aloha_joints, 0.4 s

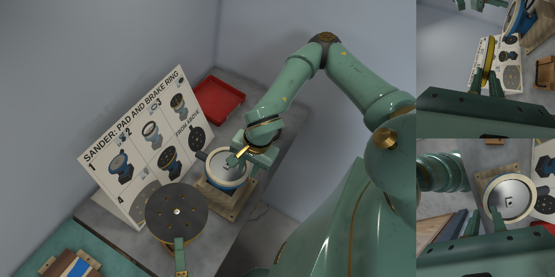R joints 87 44 -94 133 -132 105 147, 316 -150 1063, 1 0 -100, 100 -1 1, 26. L joints -21 30 -7 131 106 -32 28, 351 125 1084, 63 -78 1, -1 -2 -100, 16. Torso joints 438. Base. Camera 209 309 1810, 27 -53 -81, -85 -52 6
[-0.375, 0.530, -0.123, 2.292, 1.844, -0.558, 0.496, 0.14, 1.517, 0.771, -1.635, 2.325, -2.311, 1.837, 2.567, 0.24, 0.438, 0.000, 0.000, 0.000]

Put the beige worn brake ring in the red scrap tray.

[-0.374, 0.525, -0.120, 2.287, 1.853, -0.565, 0.482, 0.00, 1.510, 0.770, -1.639, 2.321, -2.318, 1.832, 2.568, 0.24, 0.438, 0.000, 0.000, 0.000]
